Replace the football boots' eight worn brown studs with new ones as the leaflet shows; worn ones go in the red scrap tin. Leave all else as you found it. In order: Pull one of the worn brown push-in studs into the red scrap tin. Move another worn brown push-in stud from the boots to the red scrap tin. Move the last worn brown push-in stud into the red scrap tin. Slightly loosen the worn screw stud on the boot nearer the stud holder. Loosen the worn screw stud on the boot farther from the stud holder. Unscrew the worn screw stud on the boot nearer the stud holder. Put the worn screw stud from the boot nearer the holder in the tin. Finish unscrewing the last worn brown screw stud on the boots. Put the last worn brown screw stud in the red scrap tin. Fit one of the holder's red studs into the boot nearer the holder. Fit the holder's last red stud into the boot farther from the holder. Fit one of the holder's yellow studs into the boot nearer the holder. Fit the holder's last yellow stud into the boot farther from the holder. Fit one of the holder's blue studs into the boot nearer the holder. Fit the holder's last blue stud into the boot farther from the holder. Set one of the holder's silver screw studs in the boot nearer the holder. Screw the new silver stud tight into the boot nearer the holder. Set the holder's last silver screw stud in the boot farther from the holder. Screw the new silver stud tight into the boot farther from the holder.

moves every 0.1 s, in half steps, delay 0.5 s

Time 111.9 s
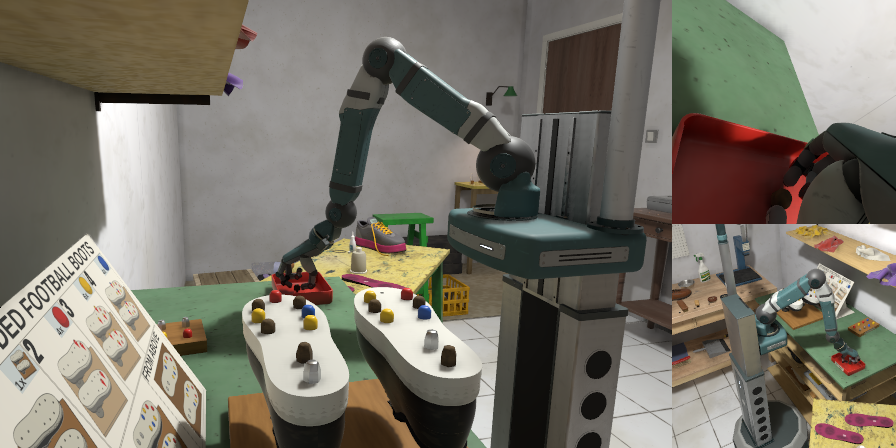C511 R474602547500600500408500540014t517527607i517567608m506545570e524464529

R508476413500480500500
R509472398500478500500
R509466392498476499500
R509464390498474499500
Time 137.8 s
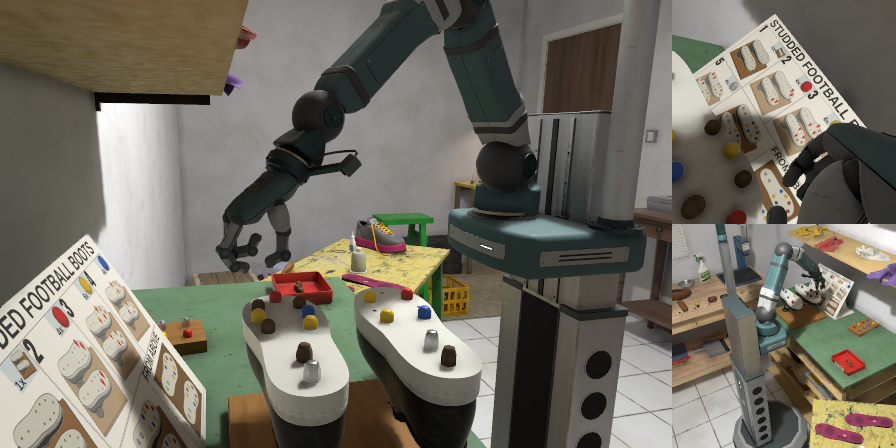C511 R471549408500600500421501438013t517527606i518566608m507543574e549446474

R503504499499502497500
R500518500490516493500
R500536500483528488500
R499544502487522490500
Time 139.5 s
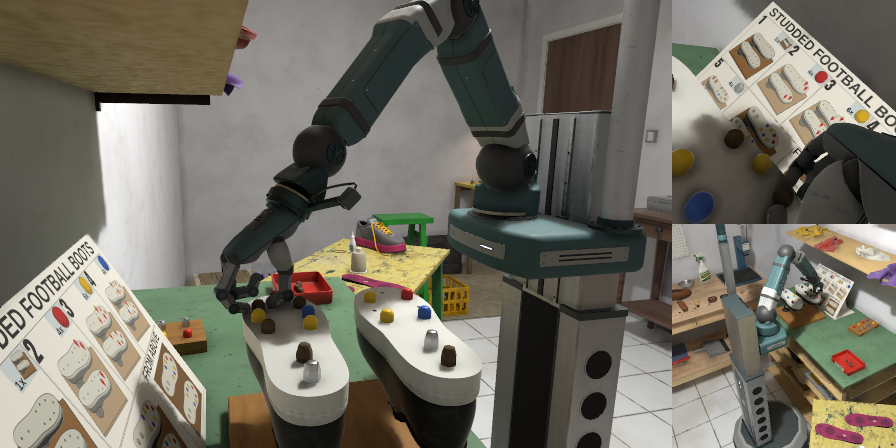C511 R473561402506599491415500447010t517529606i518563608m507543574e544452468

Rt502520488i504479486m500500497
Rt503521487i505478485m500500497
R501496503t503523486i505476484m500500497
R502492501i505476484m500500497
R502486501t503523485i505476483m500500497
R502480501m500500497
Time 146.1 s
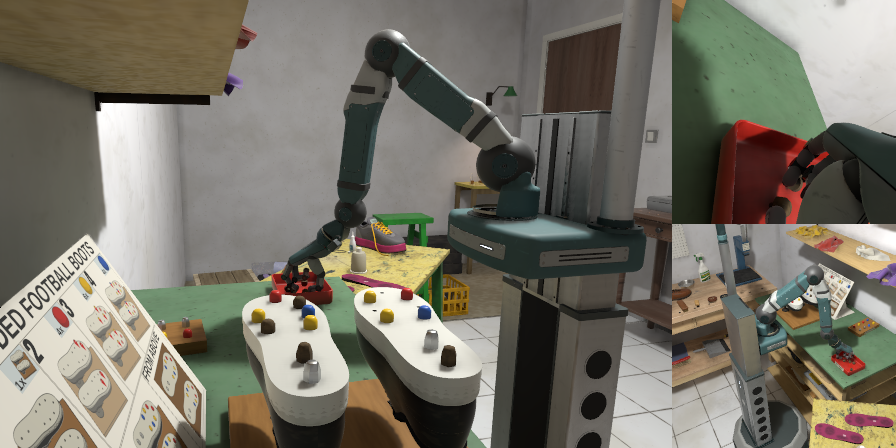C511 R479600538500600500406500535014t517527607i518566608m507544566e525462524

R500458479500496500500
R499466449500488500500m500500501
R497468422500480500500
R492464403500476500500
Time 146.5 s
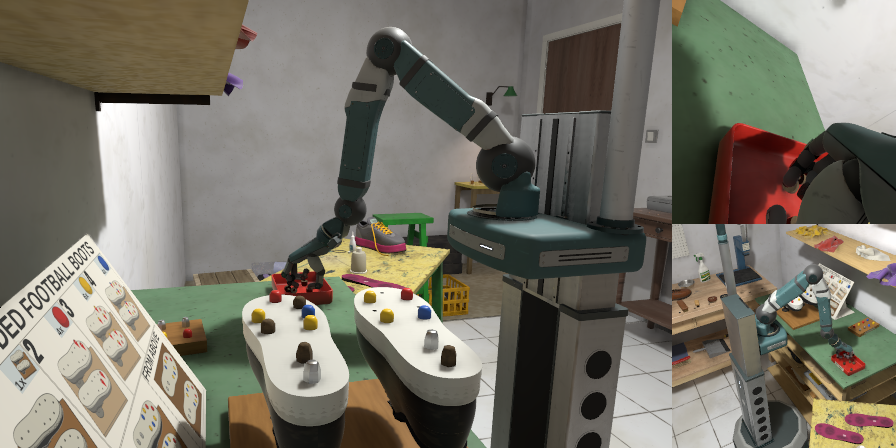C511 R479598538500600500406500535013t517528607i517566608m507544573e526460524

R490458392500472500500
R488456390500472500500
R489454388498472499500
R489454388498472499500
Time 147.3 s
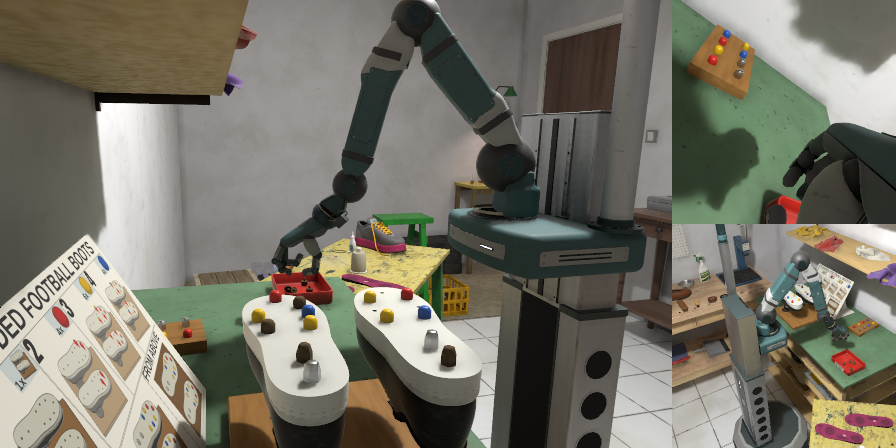C511 R476581510500600501401499511012t517528607i517566608m506543574e537448508

R502458385498472499500
R505458384498474499500
R509460383498474499500
R512460382498474499500
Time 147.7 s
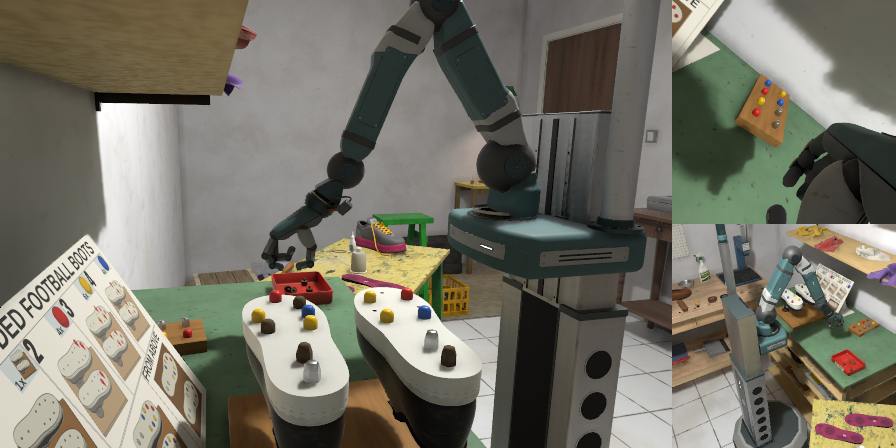C511 R475572488500600500400500491012t517528607i517566608m506543574e545443499

R516464383498474499500
R518464382498474499500
R522466383500474500500
R526468384500474500500
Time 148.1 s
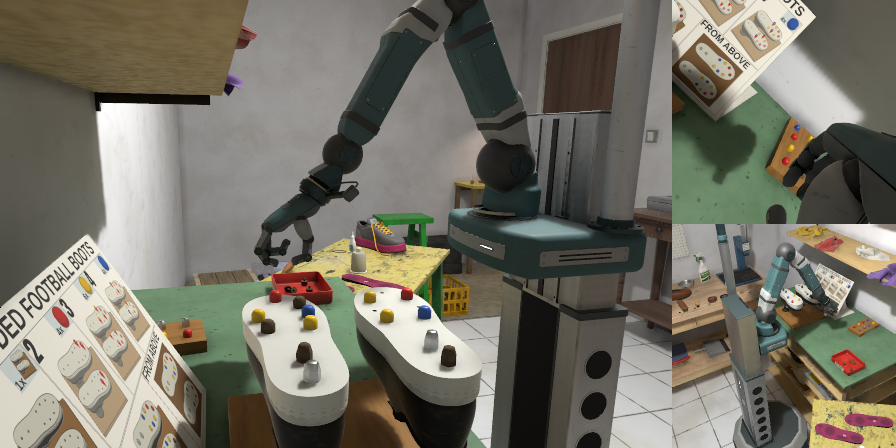C511 R475563466500600501404500472012t517528607i517566608m506543574e551440493

R528472385498476499500
R528476383498478499500
R528482391498480499500
R524488403498482499500
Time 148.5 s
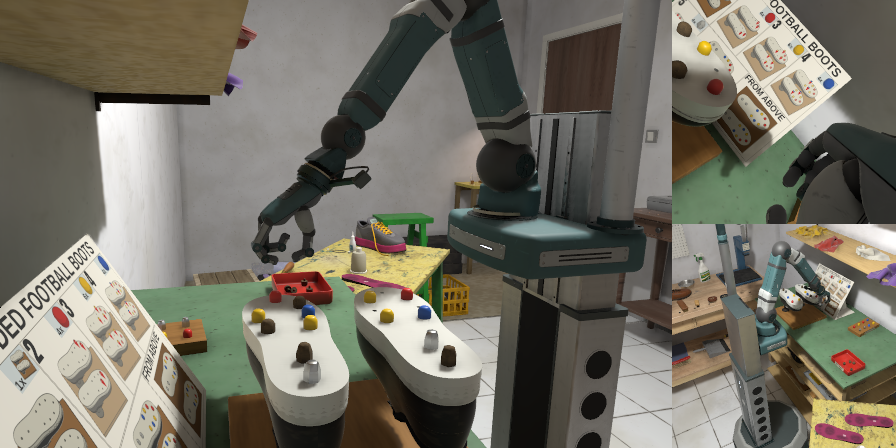C511 R477556443500600501411500454012t517528607i517566608m506543574e555439488

R519492424497486501500
R514496442499490502500
R509498463500494500500
hold
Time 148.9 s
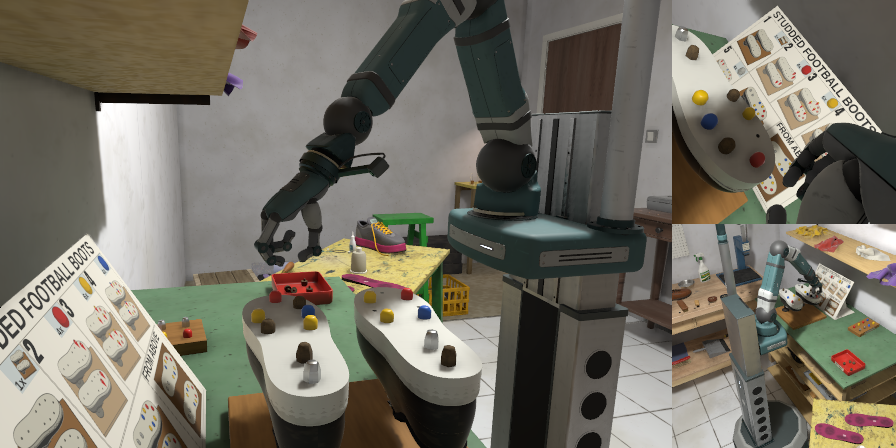C511 R482550420500600501420501440012t517528607i517566608m506543574e557440482

R504498495
hold
hold
hold
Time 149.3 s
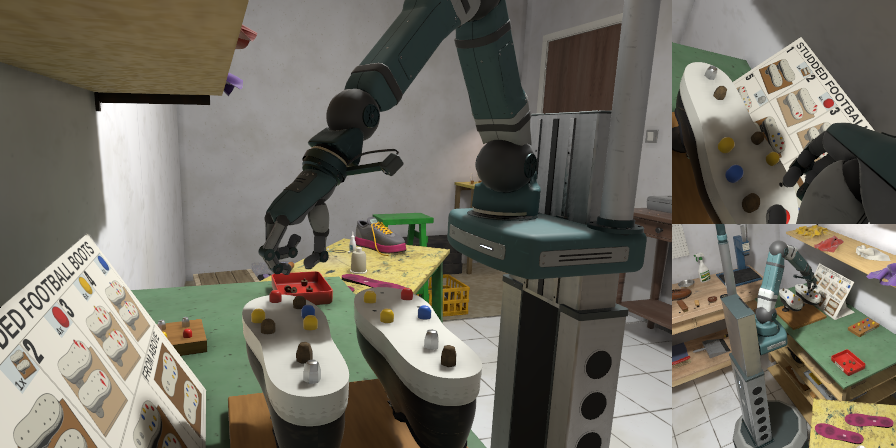C511 R485549407500600500426500433012t517528607i517566608m506543574e556442476

R499520502
R499538502
R500546500500500500500
R500542500
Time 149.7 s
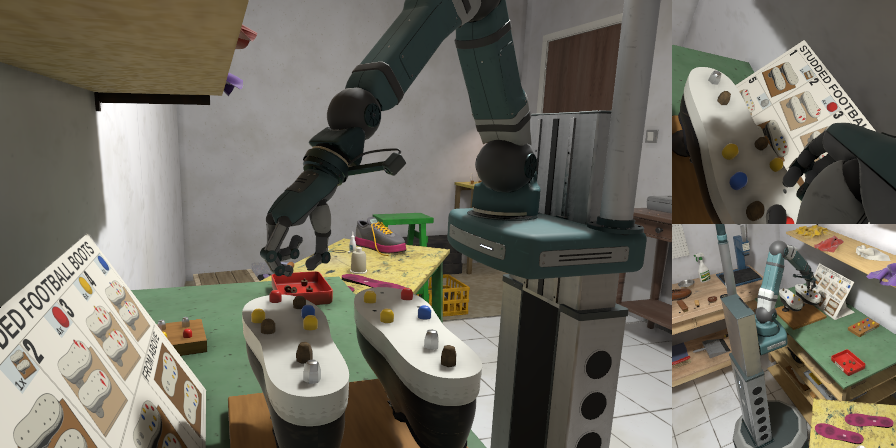C511 R486549405500600500426500432012t517528607i517566608m506543574e556442475

R500536500
R499528502
R500516500
hold
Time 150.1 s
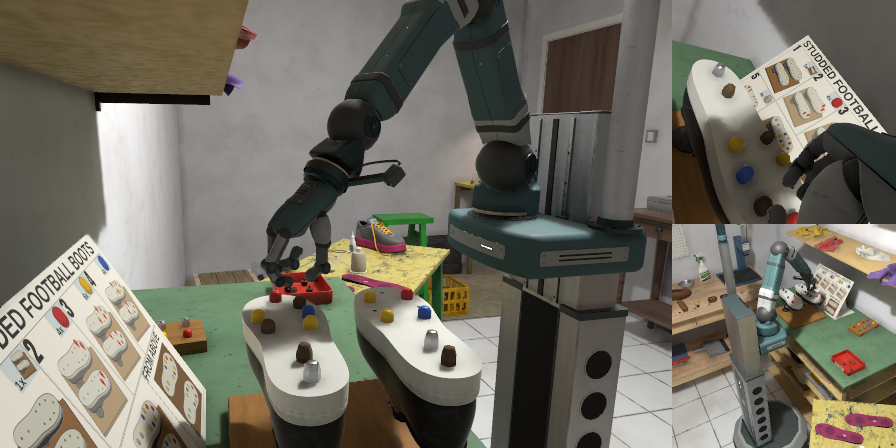C511 R486554405500600500426500432012t517528607i517566608m506543574e554444474

hold
hold
Rt500505500i501495500
hold
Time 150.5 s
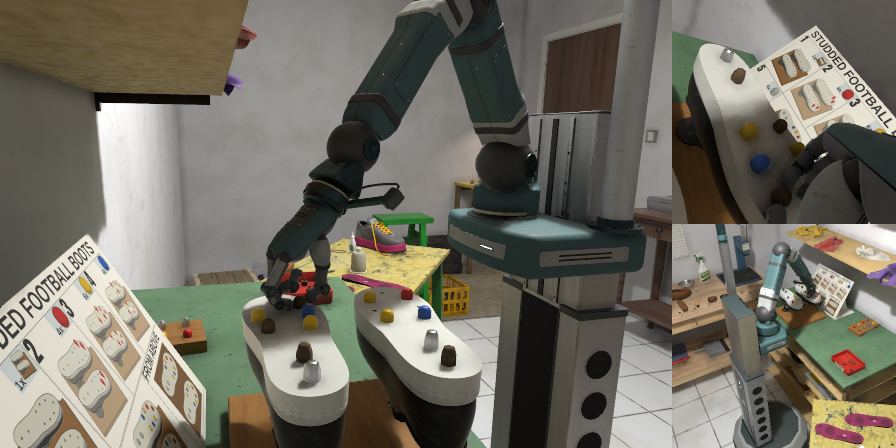C511 R486560405500600500426500432012t517528607i517566608m506543574e551446471

Ri500495500
Ri500495500
Rt500501498i500496498
Rt501511493i502488493m500500497
Rt502520488i504481487
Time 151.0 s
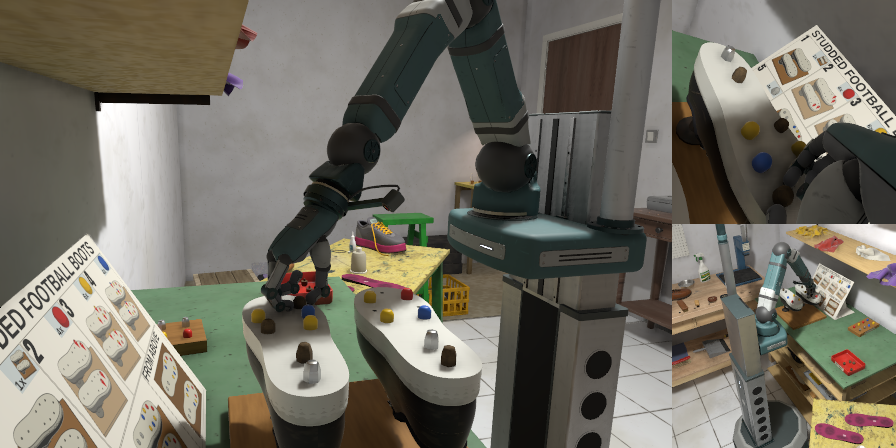C511 R486561405500600500426500432011t517529607i518565608m506543574e551446470

Rt503522487i505479486m500500497
Rt503523486i505477485m500500497
R500496500i505476484m500500497
R500492500t503523485m500500497
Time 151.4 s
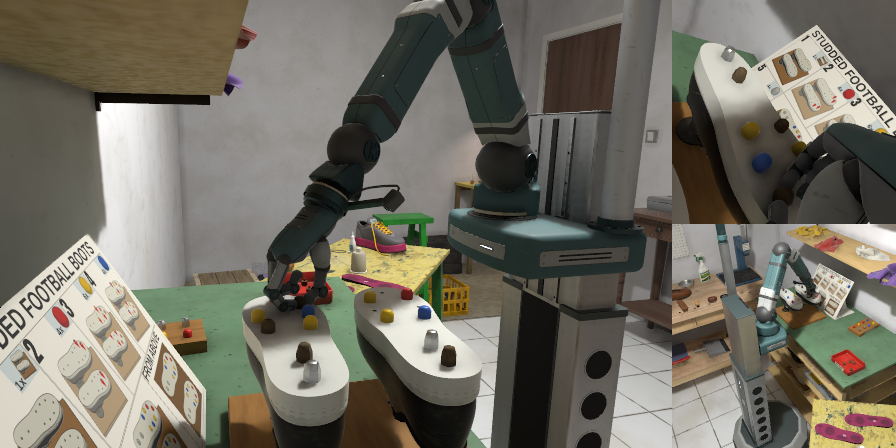C511 R486561405500600500426500432005t517532606i518561608m506543574e551446470

R500488500m500500497
R501482503
R500476500i505476482m500500497
R501472504
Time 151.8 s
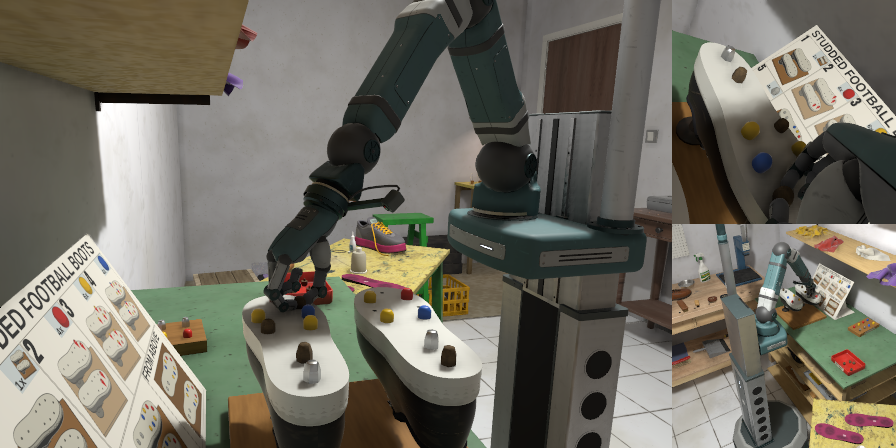C511 R486561405500600500426500432004t518533606i518560608m506543570e551446470

R501476530500504500500m500500497
R502486561500510500500
R500492588500514500500
R496496606500518500500m500502499
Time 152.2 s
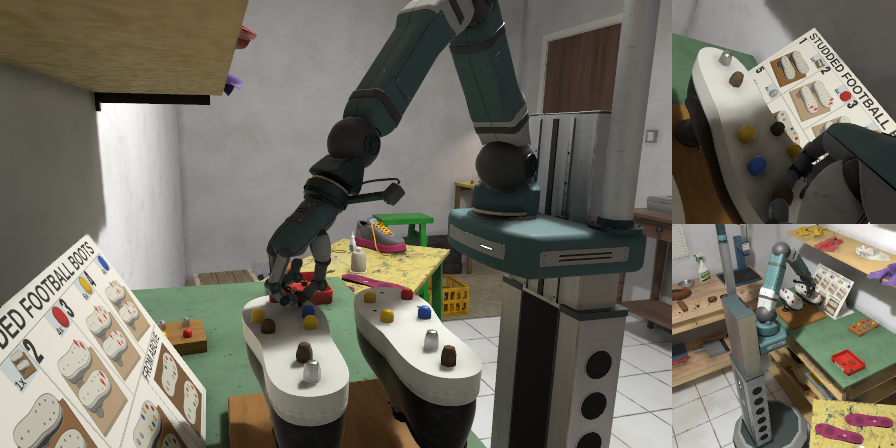C511 R486558405500600500426500432004t518533607i518560609m506544567e552446471

R493500611500520500500
R492504613500522500500
R490510612502522501500
R488514613502524501500
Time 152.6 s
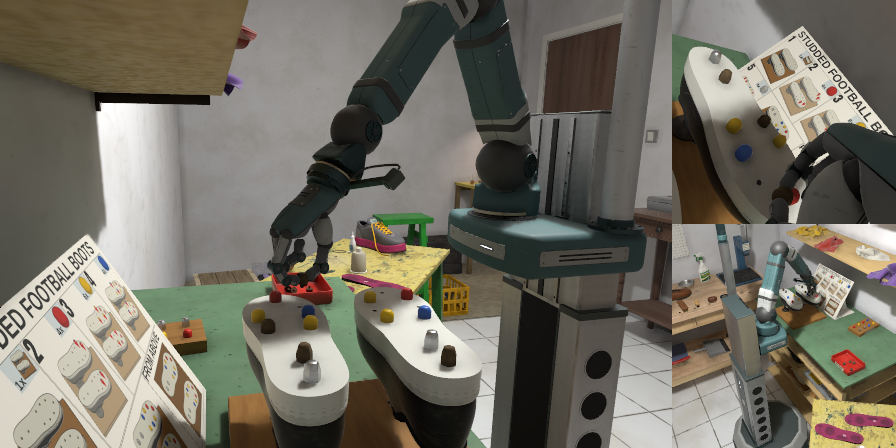C511 R486554413500600500423500436004t518533607i518560609m506544563e555442476

R486516613503526499500
R486518613502526501500
R488524613502526501500
R488526613502528501500
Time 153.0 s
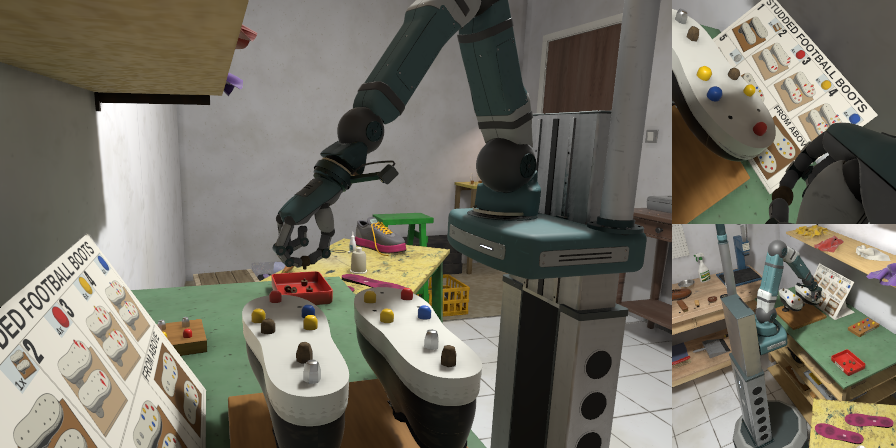C511 R486554435500600499415499448005t518533607i518560609m506545563e560438485

R488528613500528500500
R489530614502528501500
R492534613503528499500
R490536612502528501500
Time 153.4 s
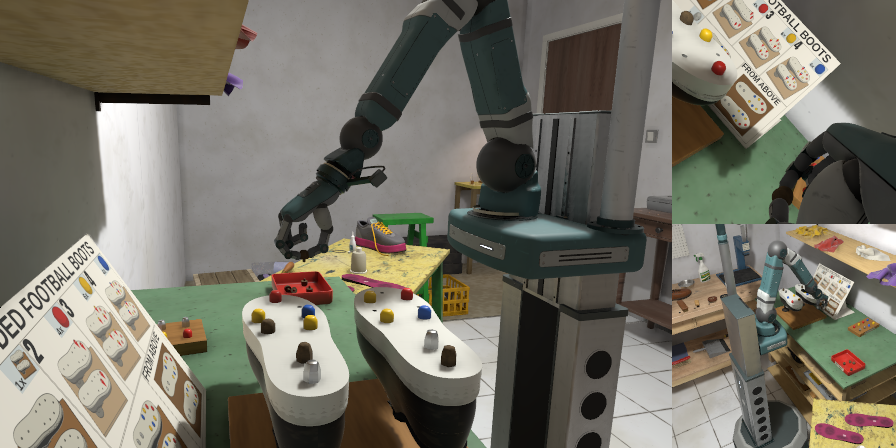C511 R484557457500600499407500463005t518533607i518560609m506545563e561437492

R491538610502530501500
R490538612500530500500
R491540610502528501500
R491540610502528501500
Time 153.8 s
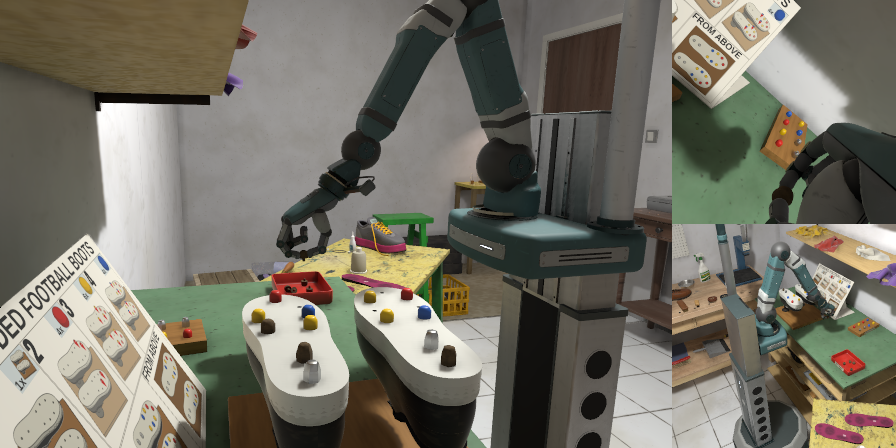C511 R482563479500600500402500483005t518533607i518560609m506545563e559437496

R491542610502528501500
R489542610502528501500
R487542609502526501500
R485542608502524501500
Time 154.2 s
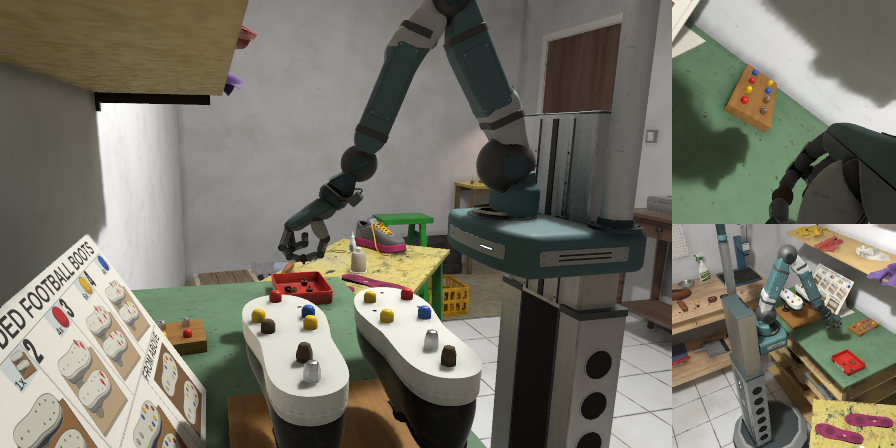C511 R481571500500600499400500503005t518533607i518560609m506545563e551440502

R482542610502524501500
R479542607500522500500
R478536596500518500500
R479530581502514501500
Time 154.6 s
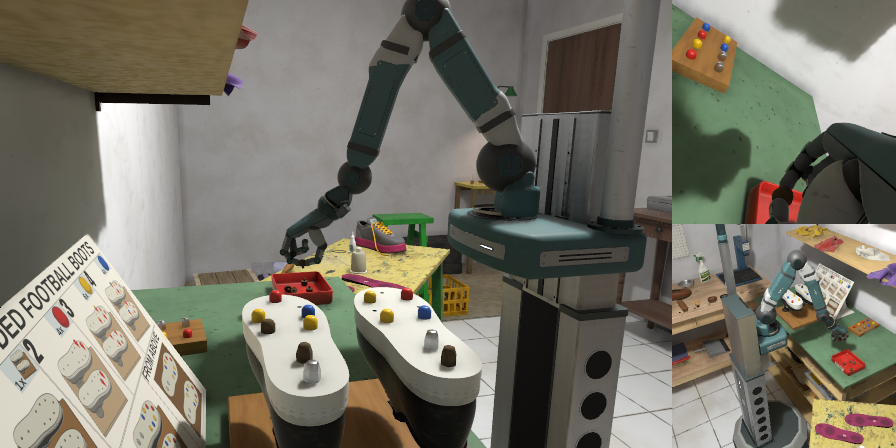C511 R479580522500600499403500523005t518533607i518560609m506545563e542445510

R483522562502510501500
R486514544500508500500
R492506525
Rt503523486i505476481
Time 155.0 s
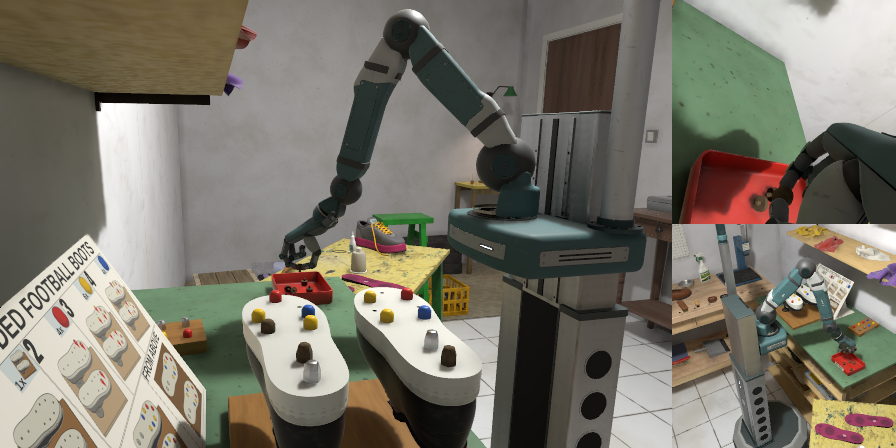C511 R476588542500600499408500538005t518533607i518560609m506545563e534452521

R501500503
hold
R499502502t503521487i505477482
R500514500t502518490i504480485
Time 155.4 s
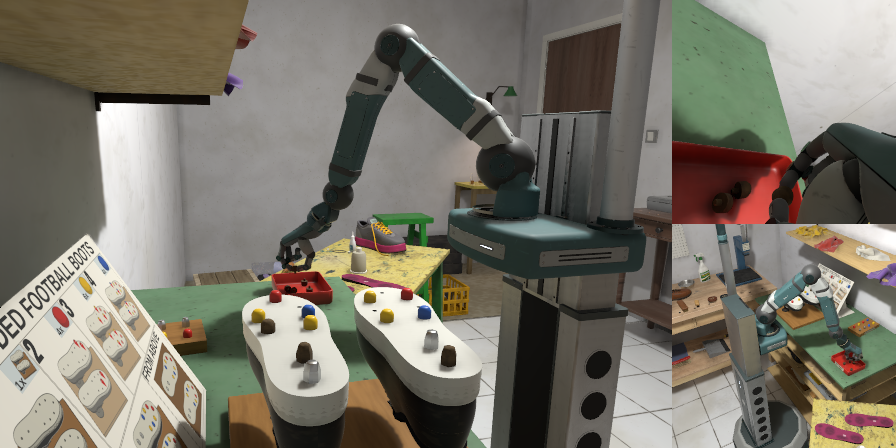C511 R472592553500600500411500545005t518533607i518560609m506545563e531458528

R501528498t502514492i503483488
R501538498t502511494i503486490
R500538500t501509495i502487491
R500524500t501508497i502489493
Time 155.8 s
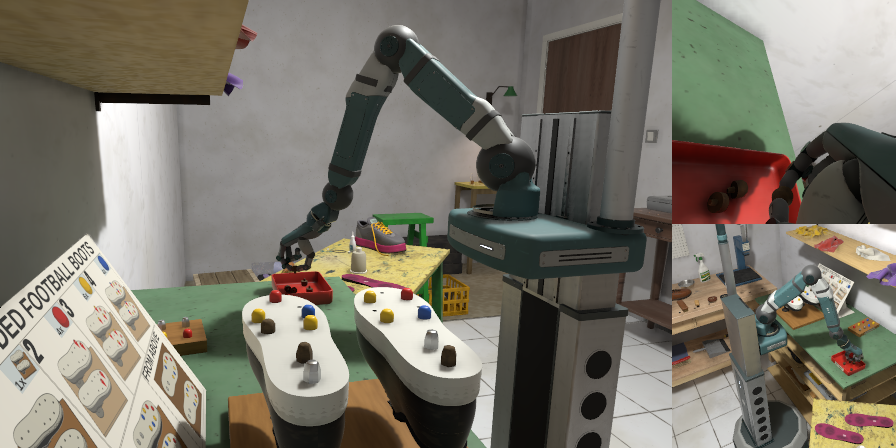C511 R472592554500600500411500545005t518533607i518560609m506545563e530458529

Rt500507497
Ri502490494
R500500500t500507497i501491494
Rt501505498i501493496
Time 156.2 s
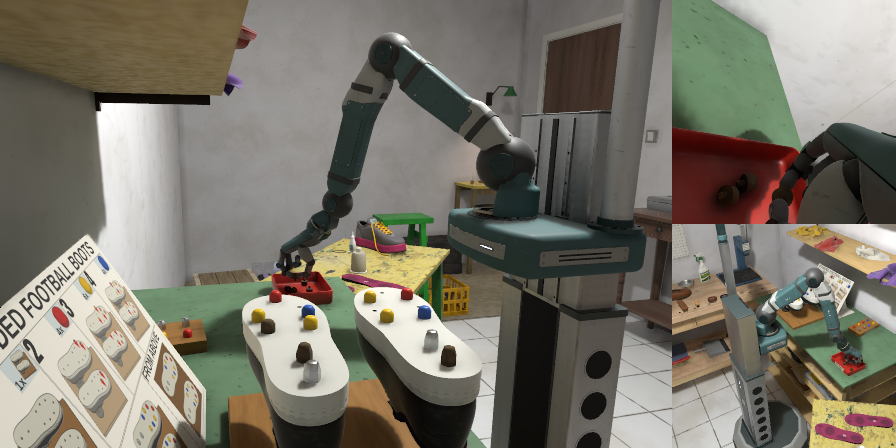C511 R472598554500600500411500545005t518533606i518560608m506545563e527462530

Rt500502500i501497499
Rt500499500i501501500
Rt500497500i500503500
Rt500495500i500505500
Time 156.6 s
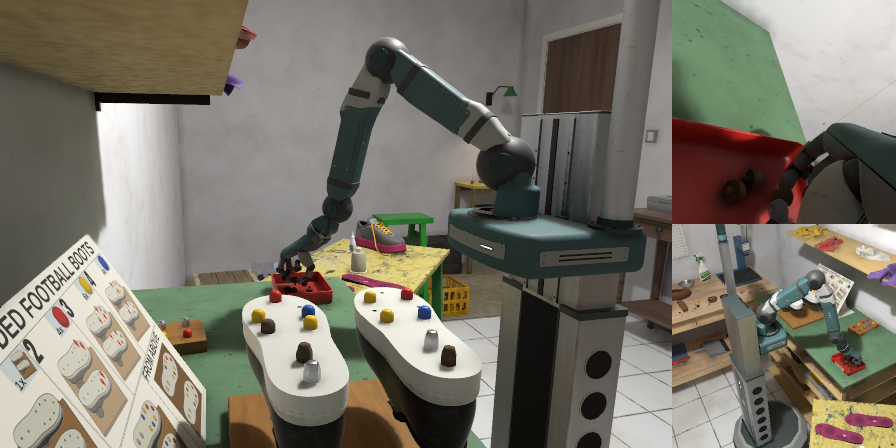C511 R472600554500600500411500545005t517532607i518560608m506545563e526464531

Rt500496500
Rt500498500i500504500m500499503
Ri499502500m500498507
R500498500m500498507
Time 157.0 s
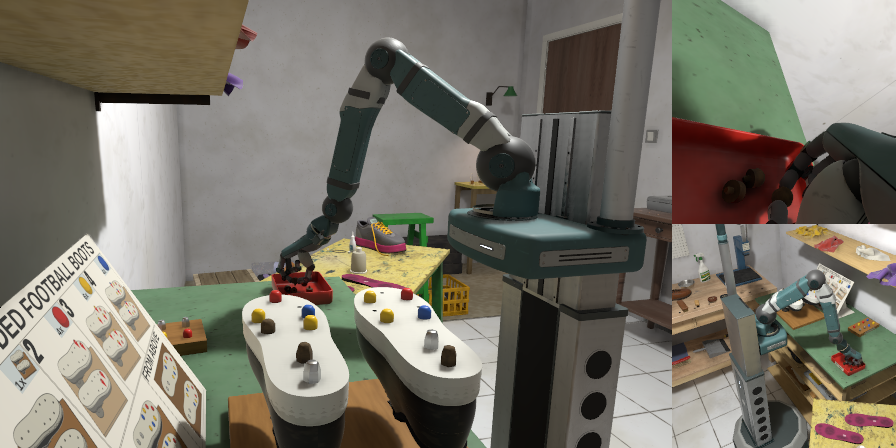C511 R472600554500600500411500545007t518531607i519561608m506545563e526464531

R500490500m500499507
R500478500m500500505
R501464498
R502456494
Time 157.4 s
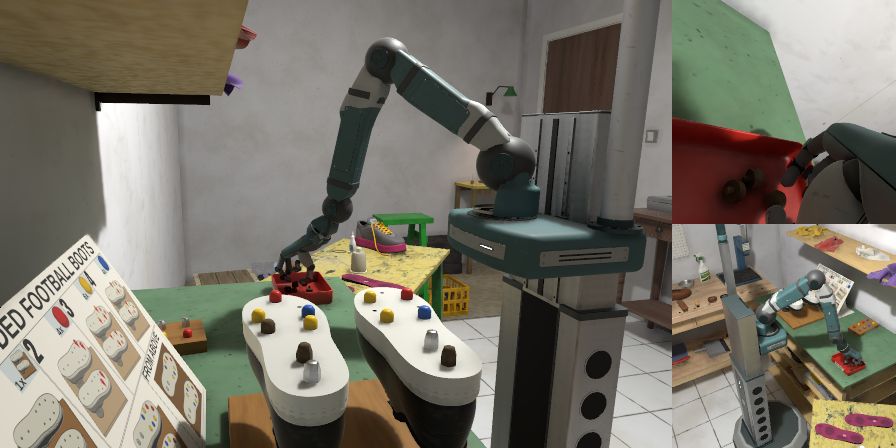C511 R472600554500600500411500545013t518527607i519566608m506545564e526464531

R511460470500494500500m500500501
R520468443500488500500
R522468417500484500500
R520462402500480500500
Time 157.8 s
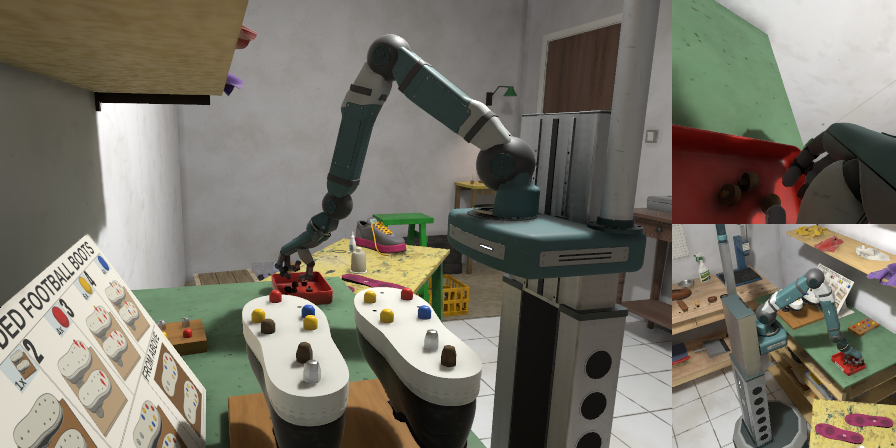C511 R472597554500600500411500545013t518527607i518566608m506543573e527463531

R517460392500476500500
R512460388500474500500
R505458389498474499500
R502458387498472499500
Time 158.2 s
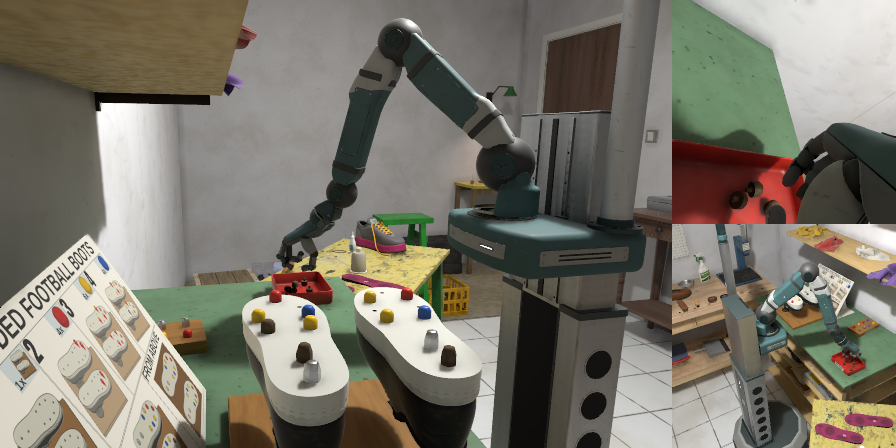C511 R475589546500600500408500540013t518527607i518566608m506543574e532456526

R498458386498472499500
R496460386498470499500
R495460383498470499500
R495462383498470499500
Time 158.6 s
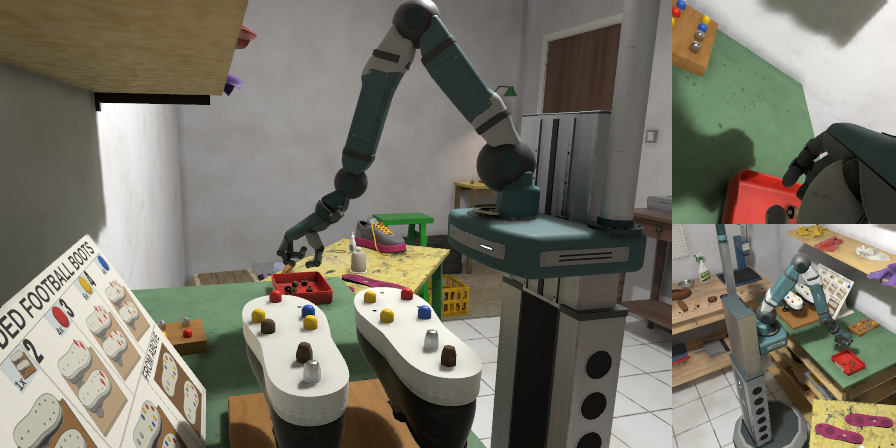C511 R478581525499600501403499524013t518527607i518566608m506543574e538448515

R495462383498472499500
R495462383498472499500
R495464383498472499500
R495466381498472499500
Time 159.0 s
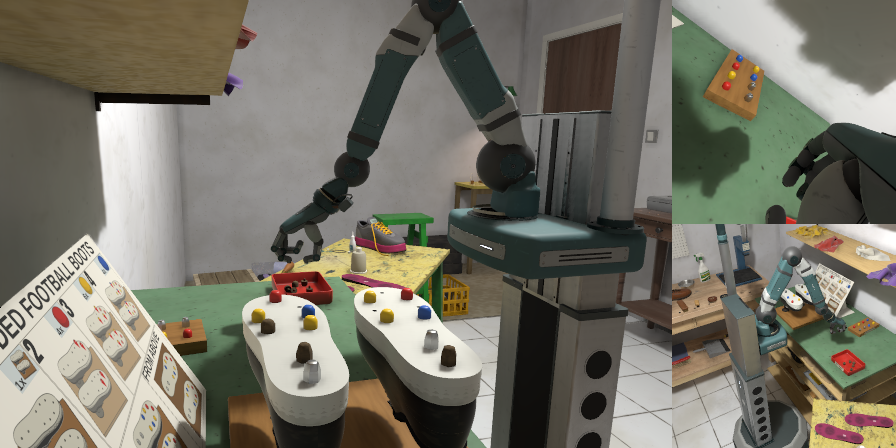C511 R477572503500600501400500504013t518527607i518566608m506543574e546442505

R498468380498472499500
R500470379498474499500
R502472379498474499500
R504474380498474499500
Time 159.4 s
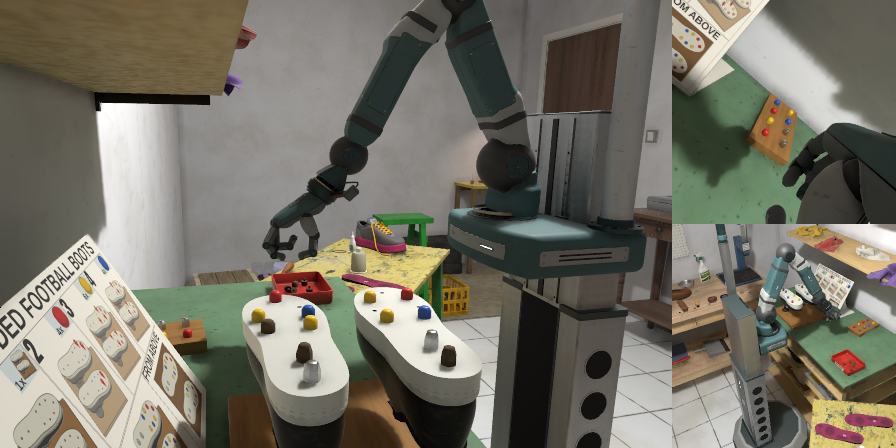C511 R476565481500600501401500483013t518527607i518566608m506543574e552439497

R504476380500476500500
R507478378498476499500
R508480379498478499500
R510482380498478499500
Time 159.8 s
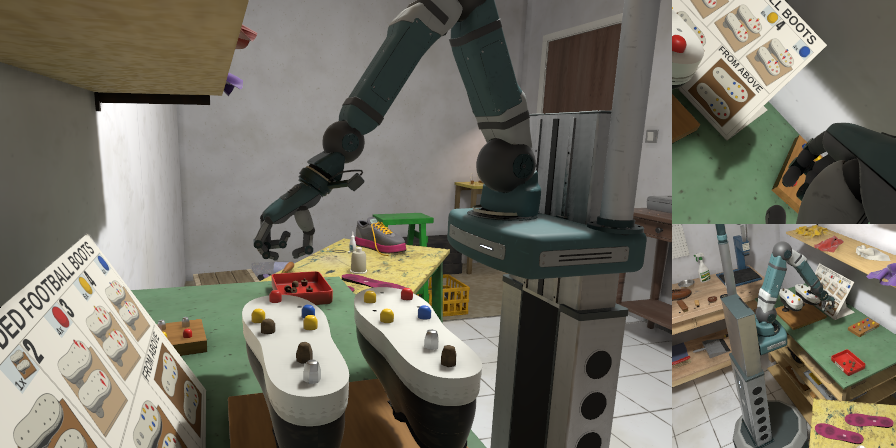C511 R476558457500600500406500465013t518527607i518566608m506543574e555439492

R508484379497478501500
R508486381499480502500
R510488382500480500500
R509490383498482499500
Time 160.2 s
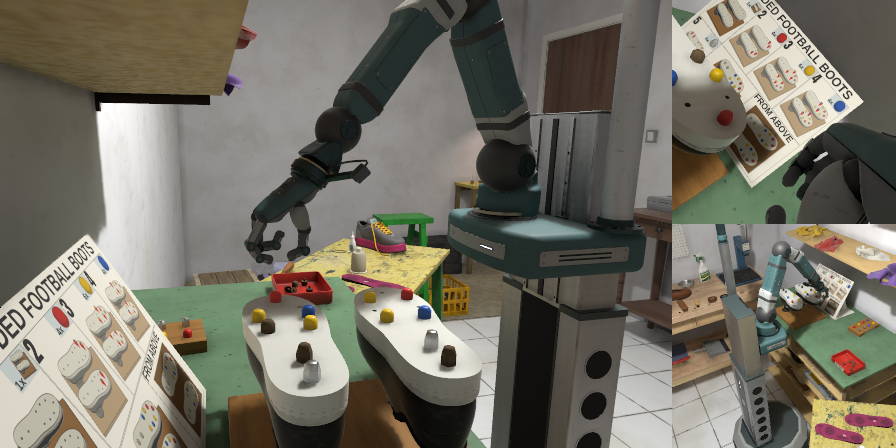C511 R476553434500600501414501449013t518527607i518566608m506543574e555440485

R508494395498486499500
R505496409498488499500
R504496432497492501500
R502498453497494501500
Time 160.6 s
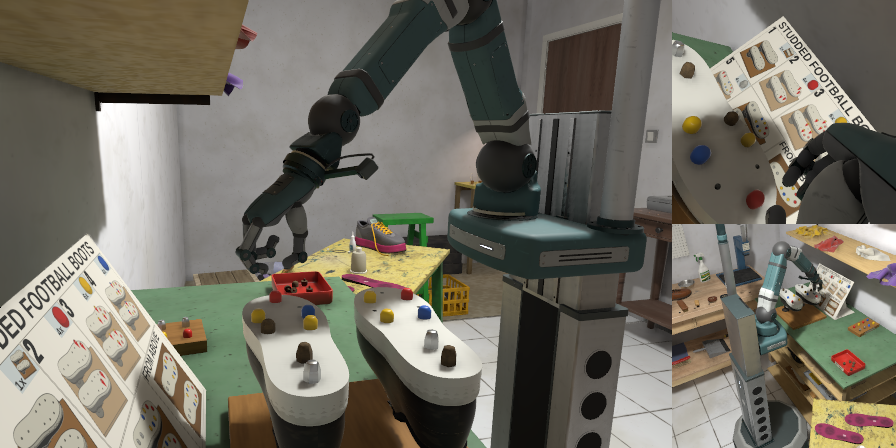C511 R477550410500600501423500437013t518527607i518566608m506543574e552444476

R501498475
R503500490500498500500
hold
R500500500
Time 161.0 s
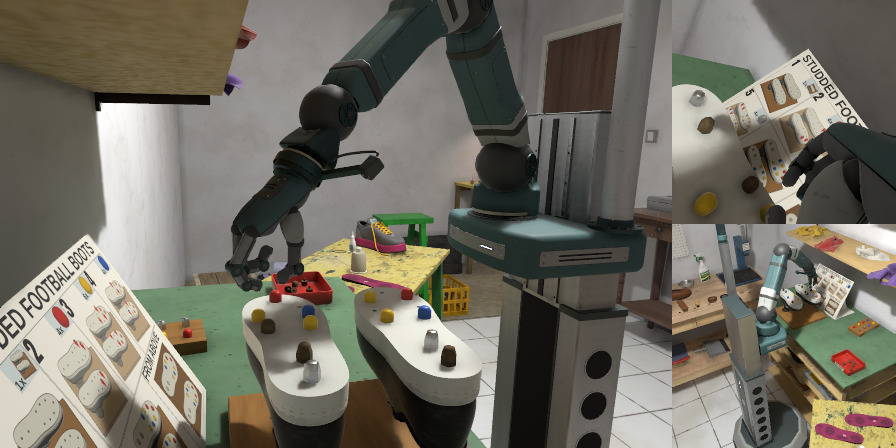C511 R478549390500600501429501429013t518527607i518566608m506543574e549449467

R500504500
R500518500
R500534500
R500544500
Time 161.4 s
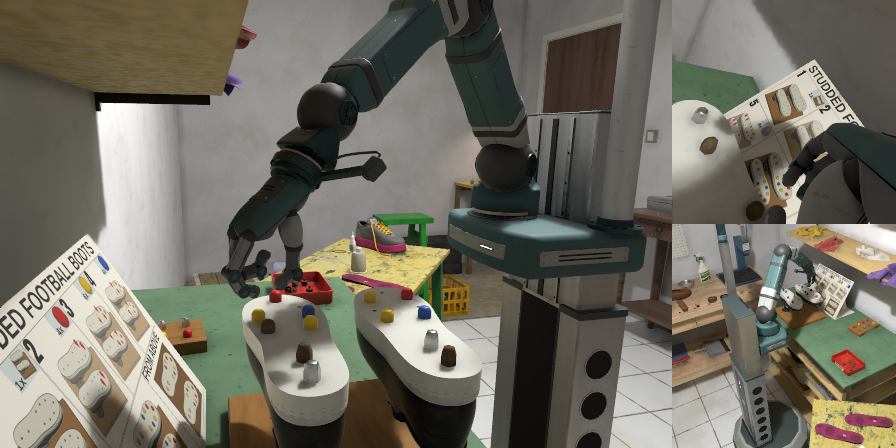C511 R478549385500600500431500428013t518527607i518566608m506543574e548451463

R500544500
R499536502
R499528502
R499516502
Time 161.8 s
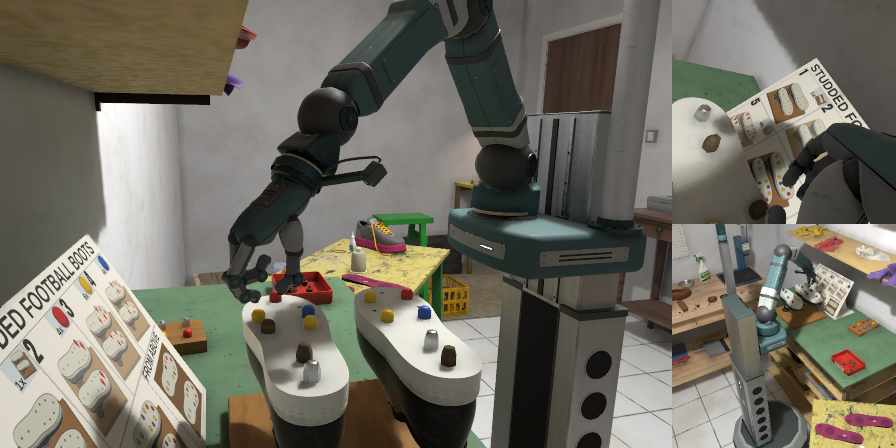C511 R478551385500600500431500428013t518527607i518566608m506543574e548452463

hold
hold
Rt500506500i500495500
hold
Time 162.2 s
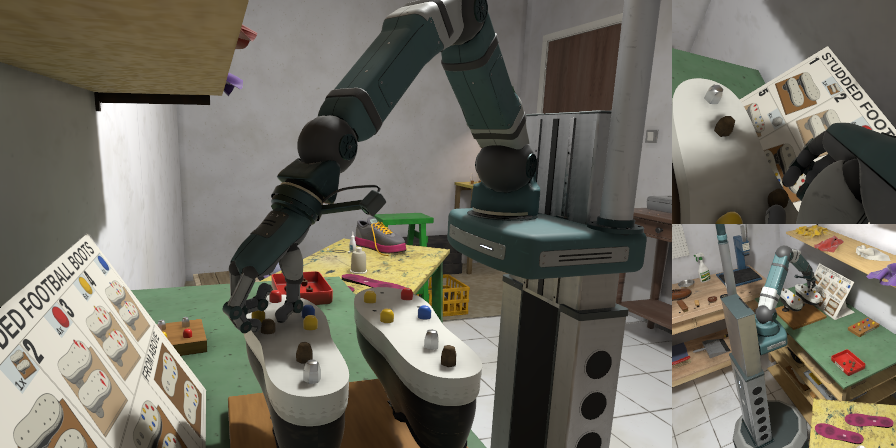C511 R478559385500600500431500428013t518527607i518566608m506543574e545455460

Ri500495500
R500500500i501495500
Rt500501498i501496498
Rt501511493i502488493m500500498
Rt503520487i504481486m500500497
